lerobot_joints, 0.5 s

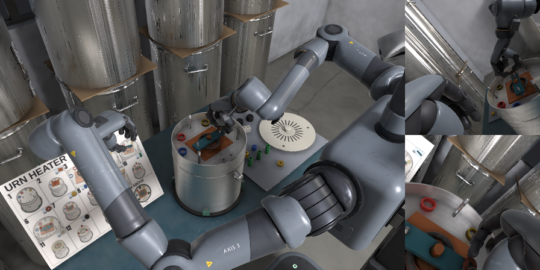R joints 88 39 -81 124 55 -94 110, 480 63 260, -1 -1 -100, 99 -10 -1, 5, tips 17 30 108, 25 58 109, 6 44 65, -13 42 58. L joints 27 63 17 92 115 -99 -47, 523 367 373, 10 -33 -94, -26 90 -35, 20, tips 17 -29 123, 25 -65 125, 6 -65 124, -14 -66 121. Torso joints 618. Base. Camera -51 624 991, 52 -48 -70, -67 -74 0
{"right_j1.pos": 88.2, "right_j2.pos": 38.7, "right_j3.pos": -80.7, "right_j4.pos": 123.8, "right_j5.pos": 55.3, "right_j6.pos": -94.1, "right_j7.pos": 109.5, "right_grip.pos": 5, "right_thumb_x.pos": 16.8, "right_thumb_y.pos": 29.5, "right_thumb_z.pos": 107.6, "right_index_x.pos": 24.9, "right_index_y.pos": 58.1, "right_index_z.pos": 109.1, "right_middle_x.pos": 5.6, "right_middle_y.pos": 44.1, "right_middle_z.pos": 65.2, "right_ring_x.pos": -13.4, "right_ring_y.pos": 41.9, "right_ring_z.pos": 57.6, "left_j1.pos": 26.6, "left_j2.pos": 62.9, "left_j3.pos": 16.9, "left_j4.pos": 91.9, "left_j5.pos": 115.4, "left_j6.pos": -99.5, "left_j7.pos": -46.7, "left_grip.pos": 21, "left_thumb_x.pos": 16.8, "left_thumb_y.pos": -28.5, "left_thumb_z.pos": 123.3, "left_index_x.pos": 25.1, "left_index_y.pos": -64.9, "left_index_z.pos": 124.9, "left_middle_x.pos": 5.6, "left_middle_y.pos": -64.5, "left_middle_z.pos": 124.4, "left_ring_x.pos": -14.2, "left_ring_y.pos": -65.5, "left_ring_z.pos": 121.1, "t1.pos": 617.8, "forward.pos": 0.0, "left.pos": 0.0, "turn_left.pos": 0.0}

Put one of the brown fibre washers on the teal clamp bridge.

{"right_j1.pos": 87.2, "right_j2.pos": 38.1, "right_j3.pos": -82.1, "right_j4.pos": 123.3, "right_j5.pos": 53.4, "right_j6.pos": -93.3, "right_j7.pos": 110.1, "right_grip.pos": 0, "right_thumb_x.pos": 17.4, "right_thumb_y.pos": 34.4, "right_thumb_z.pos": 105.7, "right_index_x.pos": 25.0, "right_index_y.pos": 54.4, "right_index_z.pos": 107.0, "right_middle_x.pos": 5.6, "right_middle_y.pos": 44.1, "right_middle_z.pos": 65.2, "right_ring_x.pos": -13.3, "right_ring_y.pos": 41.9, "right_ring_z.pos": 57.5, "left_j1.pos": 26.6, "left_j2.pos": 62.9, "left_j3.pos": 16.9, "left_j4.pos": 91.9, "left_j5.pos": 115.4, "left_j6.pos": -99.5, "left_j7.pos": -46.7, "left_grip.pos": 21, "left_thumb_x.pos": 16.6, "left_thumb_y.pos": -27.7, "left_thumb_z.pos": 123.8, "left_index_x.pos": 24.7, "left_index_y.pos": -64.8, "left_index_z.pos": 125.1, "left_middle_x.pos": 5.6, "left_middle_y.pos": -64.7, "left_middle_z.pos": 124.5, "left_ring_x.pos": -14.6, "left_ring_y.pos": -65.4, "left_ring_z.pos": 121.2, "t1.pos": 617.8, "forward.pos": 0.0, "left.pos": 0.0, "turn_left.pos": 0.0}
